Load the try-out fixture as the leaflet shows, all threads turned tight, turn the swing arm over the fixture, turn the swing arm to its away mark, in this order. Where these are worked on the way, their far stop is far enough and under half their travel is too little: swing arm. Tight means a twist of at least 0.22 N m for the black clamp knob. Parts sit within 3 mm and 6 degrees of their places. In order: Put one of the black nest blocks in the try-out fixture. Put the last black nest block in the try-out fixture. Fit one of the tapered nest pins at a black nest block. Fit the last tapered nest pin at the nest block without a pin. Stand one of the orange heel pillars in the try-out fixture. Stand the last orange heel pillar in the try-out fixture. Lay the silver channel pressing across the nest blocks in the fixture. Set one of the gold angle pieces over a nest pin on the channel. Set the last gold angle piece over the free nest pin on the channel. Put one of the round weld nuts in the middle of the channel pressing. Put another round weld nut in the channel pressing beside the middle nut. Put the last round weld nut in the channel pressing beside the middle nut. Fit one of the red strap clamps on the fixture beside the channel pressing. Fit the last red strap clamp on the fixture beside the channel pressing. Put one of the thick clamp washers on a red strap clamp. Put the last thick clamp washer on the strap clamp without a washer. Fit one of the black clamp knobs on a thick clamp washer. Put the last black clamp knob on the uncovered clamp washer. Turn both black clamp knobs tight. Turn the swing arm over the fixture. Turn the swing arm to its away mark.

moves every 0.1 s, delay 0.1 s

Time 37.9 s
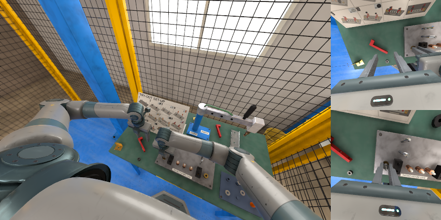C548 R503691318500600500592500460019e582624286 L469666338500600501592500461060e385591331

R501509499
hold
hold
hold
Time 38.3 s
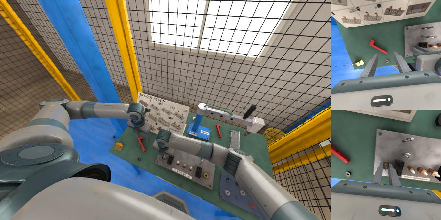C548 R503693318500600500592500460019e581624285 L469666338500600501592500461060e385591331

R501502499500500500511
hold
hold
hold
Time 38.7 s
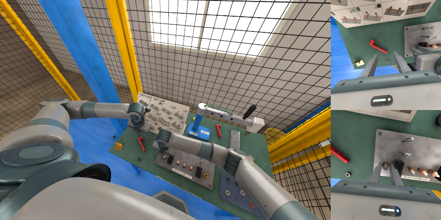C548 R503694318500600500592500460030e581624285 L469666338500600500592500461060e385591331

R500495499
R500487499
R502477498
R505469497
R517469493e519487506
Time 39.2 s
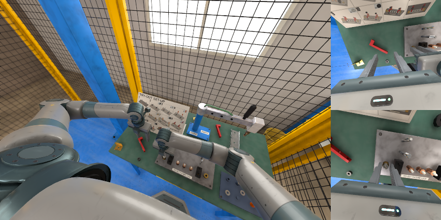C548 R503689318500600500592500460030e583623286 L469666338500600501592500461060e385591331

R534476487e536489498
R553485481500500500512e552491489
R565492477
R571496475
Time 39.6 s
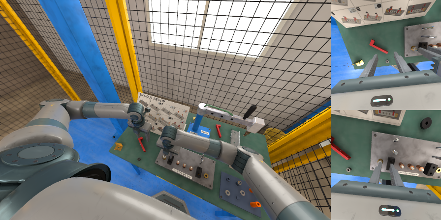C548 R514682314500600501592500460042e597620283 L469666338500600500592500461060e386591331

R573499474
R574500474e567488464
R574501473e566485461
R574500473e565481458
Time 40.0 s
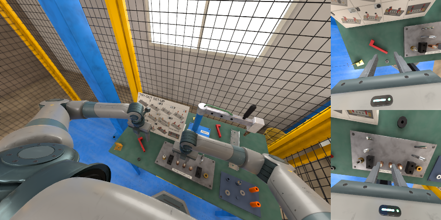C548 R536681307500600501592501460042e617618272 L469666338500600501592500461060e385590331

R574500473e562479454
R574500474e560477451
R574501474e556474448
R574501474e553472445
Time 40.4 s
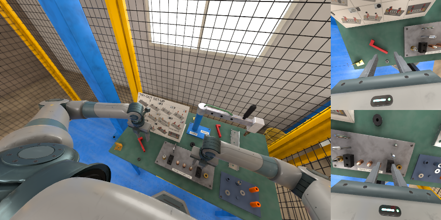C548 R559681298500600501592500460042e637611256 L469666338500600500592500461060e385590331

R574501474e549469443
R574501474e546467441
R574501474
R573502474
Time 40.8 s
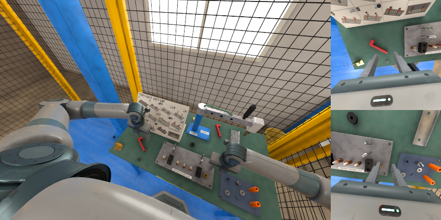C547 R582681291500600500592500460042e651602238 L468666338500600501592500461060e384590331

R571503475
R565504476
R557505479
R544506484
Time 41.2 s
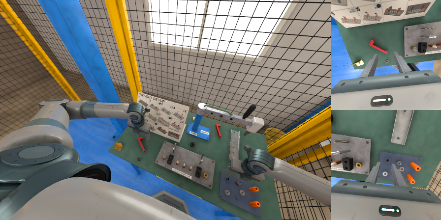C547 R604682283500600500592500460042e659592220 L468666338500600501592500461060e384590331

R530507489
R517506493
R509505496
hold
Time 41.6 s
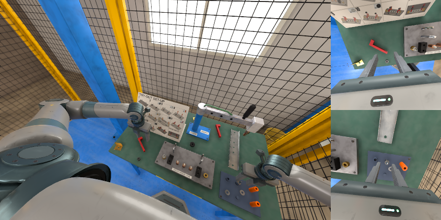C547 R614684280500600500592500460042e661589214 L468666339500600501592500461060e384590331

hold
hold
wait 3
R498500500
hold
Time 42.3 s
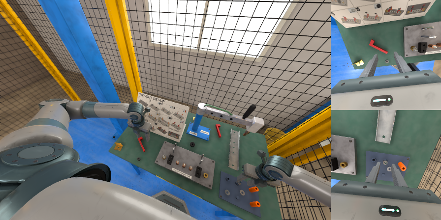C547 R615684279500600500592500460042e661589214 L468666338500600501592500461060e384590331

hold
hold
hold
R499504499
R499508499
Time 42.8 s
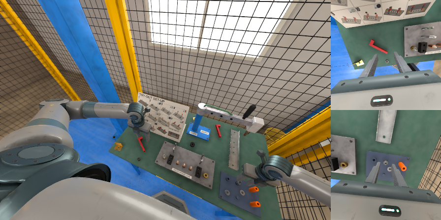C547 R614684280500600500592500460042e661590214 L468666338500600501592500461060e384590331

R499515499e498504506
R498521500
R498526500
R499528500500500500500
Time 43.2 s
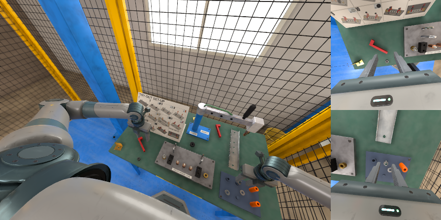C547 R614688280500600500592500460042e660592216 L468666338500600501592500461060e384590331

R500524499
R500519498
hold
R500506499
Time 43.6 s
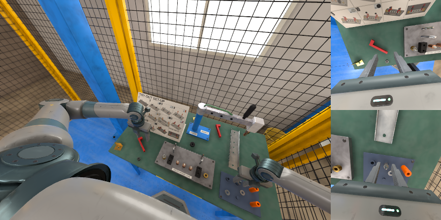C547 R614695280500600500592500460042e659595216 L468665338500600501592500461060e384590331

hold
hold
hold
R499501499500500500460
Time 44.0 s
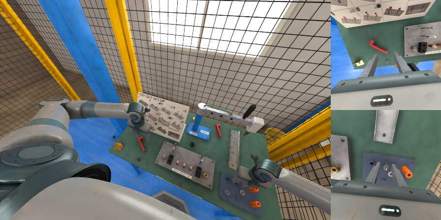C547 R614696280500600500592500460042e659595217 L468665338500600501592500461060e384590331

R499501499500500500460
R500501499500500500473
hold
hold
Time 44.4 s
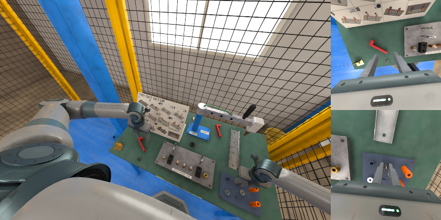C547 R614696280500600500592500460019e659595217 L468665338500600501592500461060e384590331

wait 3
R499493499
R498486499
R490480501
R480480503
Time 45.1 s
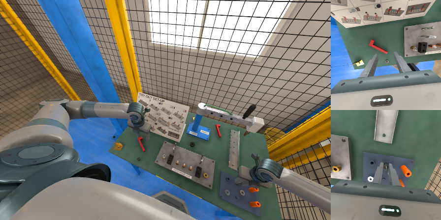C547 R613693280500600500591500460019e659594216 L468665338500600501592500461060e384590331

R461482507
R446486511e488516535
R434489513e481524545
R429492514e475528551
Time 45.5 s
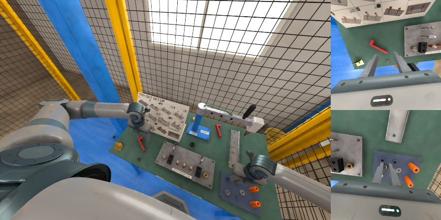C547 R599688283500600500592500460019e656598225 L468665339500600501592500461060e384590332

R428494513e470530552
R430496512e467530551
R438497510
R448499508
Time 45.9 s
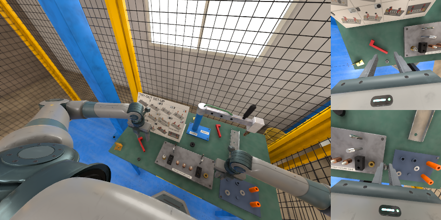C548 R577686287500600500592500460019e647608240 L469666338500600501592500461060e384590331

R463502506
R476503504
R487504502
hold
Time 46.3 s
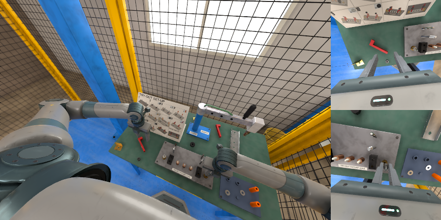C548 R568687289500600500592500460019e641613247 L469666338500600501592500461060e385590331

hold
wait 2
R499502499
R499503499
R499505499
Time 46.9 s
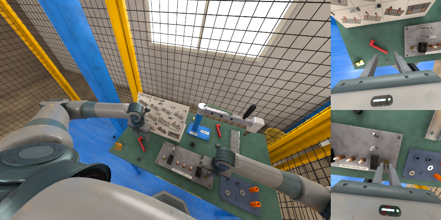C547 R567687289500600500592500460019e640613247 L469666338500600501592500461060e385590331

R499506499
R500509499
R500511499
R500513499
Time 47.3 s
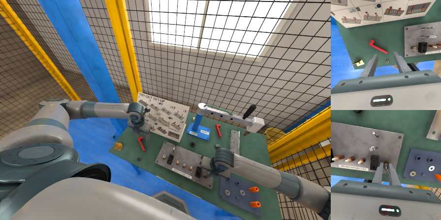C547 R567689289500600500592500460019e640614247 L469666338500600501592500461060e384590331

R500514499
R500514499
R500515499
hold
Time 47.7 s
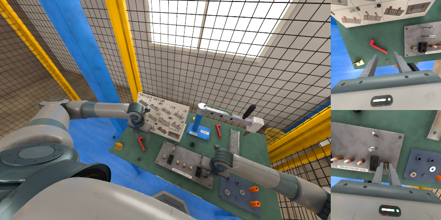C547 R567691291500600500592500460019e640615247 L469666339500600501592500461060e385591332

hold
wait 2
R500506498
R500502498
R500495498
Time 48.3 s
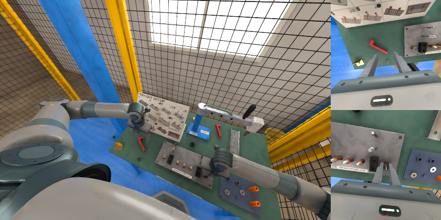C547 R567691290500600500592500460019e639615247 L469666339500600501592500461060e385591332

R500489498
R500487498
R500488498
hold
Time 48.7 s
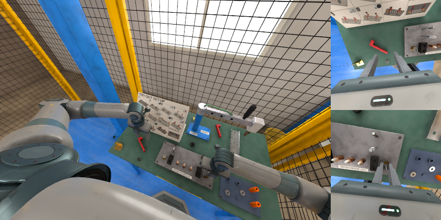C548 R567688290500600500592500460019e640614247 L469665338500600501592500461060e384590331

R500497499
R500499499
hold
hold
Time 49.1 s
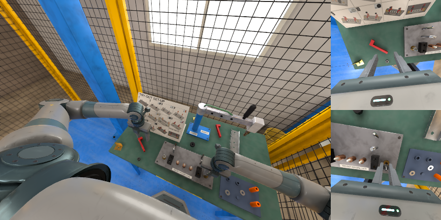C547 R567687290500600500592500460019e640614247 L469666338500600501592500461060e385590331

hold
hold
hold
R501501498
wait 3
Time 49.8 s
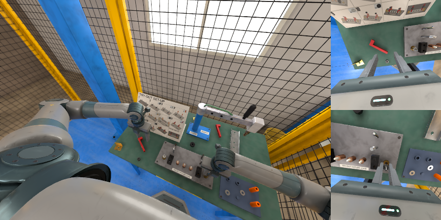C547 R567687289500600500592500460019e640614247 L469666338500600501592500461060e384590331

R501502499503500499500e502497500
R502503498505500498500
R502504498507500497500
R502504498506500498500
R501505498
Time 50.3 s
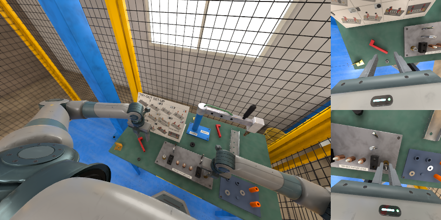C548 R567688289502600505592500460019e640614245 L469666338500600501592500461060e385590331

R500506499502500499500
R500508499
R500510499
R500513499501500500500
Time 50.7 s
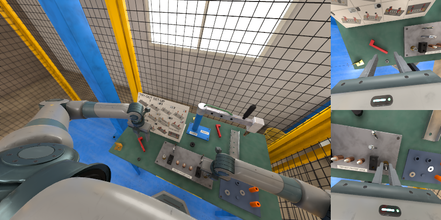C547 R568690289503600507592500460019e640615245 L469666338500600501592500461060e385590331

R500514499
R500512499
R501509498
hold
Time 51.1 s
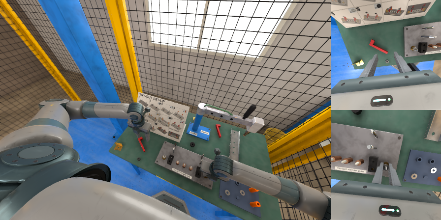C548 R567693289503600508592500460019e639617243 L469666338500600501592500461060e385590331

hold
hold
R501502498500500500511
hold
hold
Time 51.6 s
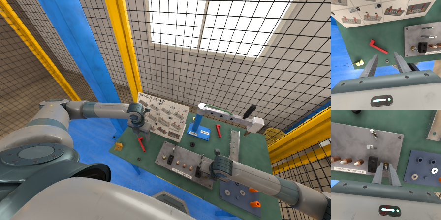C547 R568694289503600508592500460030e639617243 L469666338500600501592500461060e385591331

R500501499
R500496499
R500488499
R500478499
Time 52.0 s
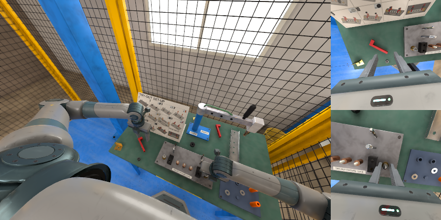C547 R568693289503600508592500460030e639616243 L469666338500600501592500461060e385590331

R501470498
R511470496499500500500e514480503
R526476491
R544485487498500501514
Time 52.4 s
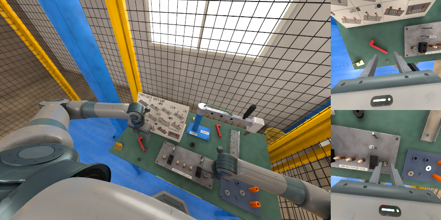C548 R570684288503600508592500460030e643612244 L469666338500600501592500461060e385590331

R559492482498500501500
R569495479497500501500
R573498478497500501500
R574499478497500501500e532456445
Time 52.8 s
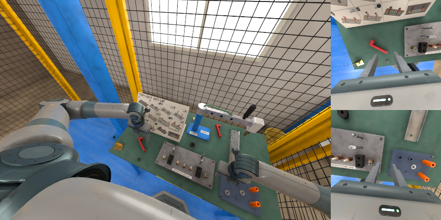C547 R590681283502600505592500460044e654601228 L468666338500600501592500461060e384590331

R574500478e527456446
R573500479498500501500e522457449
R571501479498500501500e517461453
R565502481498500501500
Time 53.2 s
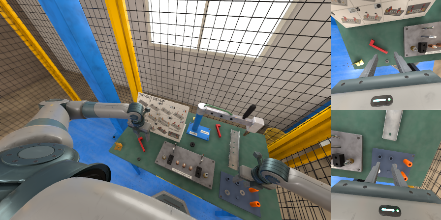C547 R613681276501600502592500460044e662587212 L468666339500600501592500461060e384590331

R557503483
R544504487499500500500
R530504491499500500500
R518504494
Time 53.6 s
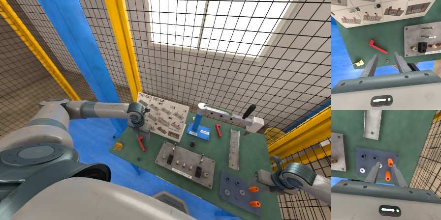C547 R628682272500600501592501460044e664581203 L468666339500600501592500461060e384590332

R509503496
hold
hold
R500501499
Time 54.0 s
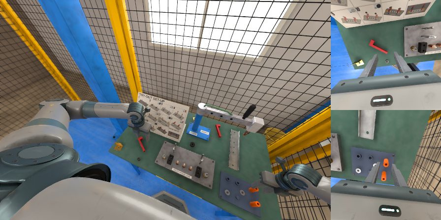C547 R631683271500600500592500460044e664580201 L468666339500600501592500461060e384590331

hold
hold
hold
hold
R498500500
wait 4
R500505499
R500510500
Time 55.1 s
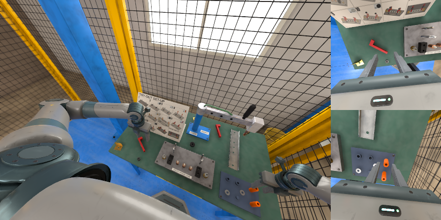C547 R630683271500600500592500460044e664580202 L468666339500600501592500461060e384590331

R499519500500501500500
R499525500
R499525499
R500521499
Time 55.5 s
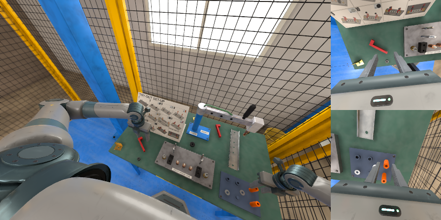C547 R630688271500600500591500459044e663583203 L468666339500600501592500461060e384590331

R500514499
hold
hold
hold
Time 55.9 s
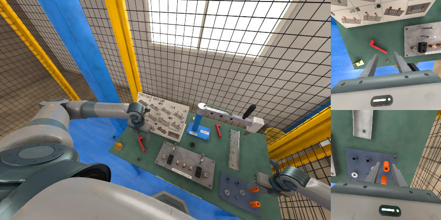C547 R630693271500600500591500459044e663585204 L468666339500600501592500461060e384590331

R499501499500500500460
R499501499500500500460
R499501499500500500465
hold
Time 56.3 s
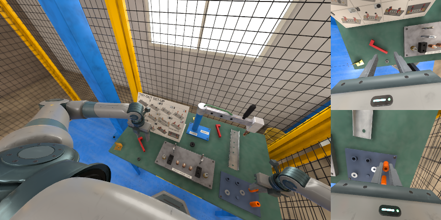C547 R630693271500600500591500459021e663585204 L468666339500600501592500461060e384590331

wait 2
R499493499
R498484500
R493472505
R484464510
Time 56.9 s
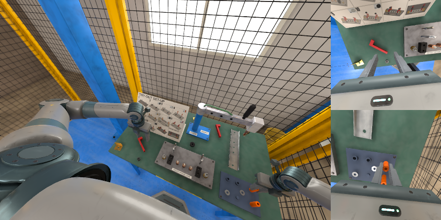C547 R630689272500600500591500459021e663583203 L468666339500600501592500461060e384590331

R470463520e502495521
R457466528
R448473535
R444479538
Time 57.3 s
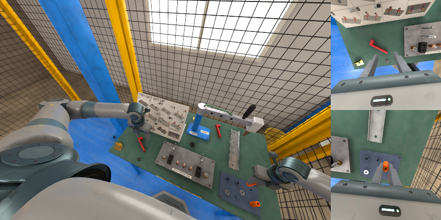C547 R619678279500600500591500459021e663584212 L468666339500600501592500461060e384591332

R442483539
R440486539
R440488540e477520568
R440489540e473518569
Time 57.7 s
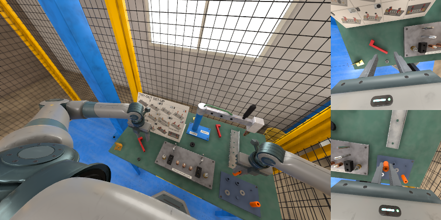C547 R601673292500600500591500459021e658591231 L468666338500600501592500461060e384590331

R440491540e470516568
R440491540e466515567
R442492539e463513564
R445493537
